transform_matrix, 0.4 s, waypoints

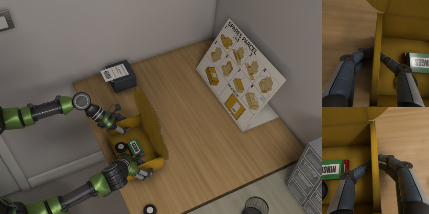R 600 -116 790, 66 0 -75, 0 -100 0, 6, tips 0 -11 145, 12 13 146, -12 13 147. L 601 113 790, 66 0 -75, 0 -100 0, 6, tips 0 12 145, 12 -11 147, -12 -11 147. Base. Camera 331 -824 2121, 26 57 -78, 91 -42 0
right matrix: 0.750 0.004 0.662 0.600 0.004 -1.000 0.002 -0.116 0.662 0.001 -0.750 0.790; gripper: 0.006; thumb: 0.000 -0.011 0.145; index: 0.012 0.013 0.146; middle: -0.012 0.013 0.147
left matrix: 0.755 -0.004 0.656 0.601 -0.003 -1.000 -0.004 0.113 0.656 0.001 -0.755 0.790; gripper: 0.006; thumb: 0.000 0.012 0.145; index: 0.012 -0.011 0.147; middle: -0.012 -0.011 0.147
base: 0.000 0.000 0.000

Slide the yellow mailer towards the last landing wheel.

right matrix: 0.749 0.004 0.662 0.594 0.003 -1.000 0.002 -0.118 0.662 0.000 -0.749 0.800; gripper: 0.025; thumb: 0.000 -0.025 0.145; index: 0.012 0.025 0.146; middle: -0.012 0.024 0.147
left matrix: 0.744 -0.007 0.668 0.594 -0.004 -1.000 -0.006 0.111 0.668 0.001 -0.744 0.799; gripper: 0.024; thumb: 0.000 0.024 0.145; index: 0.012 -0.023 0.146; middle: -0.012 -0.024 0.147
base: 0.000 0.000 0.001
